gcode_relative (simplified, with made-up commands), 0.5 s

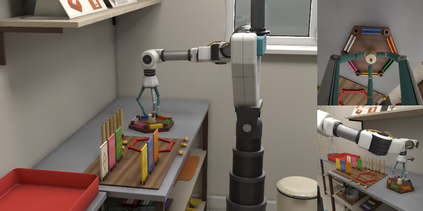R 556 -483 69, -2 0 -100, -100 -9 2, 45, tips 0 -28 199, 25 15 199, -25 15 199. Base. Camera -194 1854 793, 28 -92 -27, -96 -29 -1

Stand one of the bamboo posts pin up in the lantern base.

G91 G1 X25.2 Y73.1 Z82.0 A0.1 B-0.2 C-0.1 S86.9
M100 (thumb) 0.0 -14.8 1.1
M100 (index) 12.7 7.3 0.1
M100 (middle) -12.7 6.4 0.1
